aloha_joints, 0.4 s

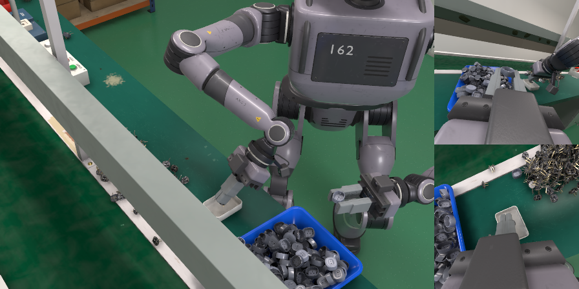R joints 103 39 -117 105 61 -94 127, 502 -310 49, 35 -57 -74, -86 -52 -1, 0. L joints 65 25 -82 82 -146 -16 -145, 559 -59 134, 40 -91 14, -92 -40 0, 26. Torso joints 226. Camera 1312 -235 979, -73 -8 -68, -11 99 0
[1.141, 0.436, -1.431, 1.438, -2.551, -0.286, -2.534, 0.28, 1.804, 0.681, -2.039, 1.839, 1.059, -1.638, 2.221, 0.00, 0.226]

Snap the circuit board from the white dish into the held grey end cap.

[1.143, 0.436, -1.431, 1.440, -2.550, -0.284, -2.533, 0.01, 1.897, 0.692, -2.019, 1.894, 1.079, -1.600, 2.079, 0.00, 0.225]
